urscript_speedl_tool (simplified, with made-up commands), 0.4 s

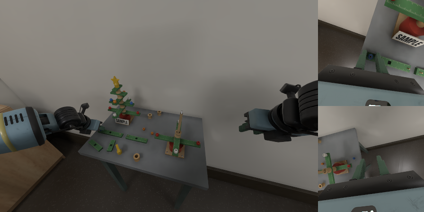R 309 287 233, 12 87 47, 97 -1 -24, 34. L -338 472 395, 7 87 49, 99 0 -13, 26. Base. Head 0 38. Camera 1299, 0 62 79, 100 0 0

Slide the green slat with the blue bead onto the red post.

right: speedl(in_tool([0.000, 0.000, 0.000, 0.00, 0.00, 0.00]), a=5)
right: rq_move(177)
left: speedl(in_tool([0.005, 0.003, -0.025, -0.17, 0.00, 0.30]), a=5)
left: rq_move(195)
set_base([0.000, 0.000, 0.000])
set_head([0.00, 0.00])
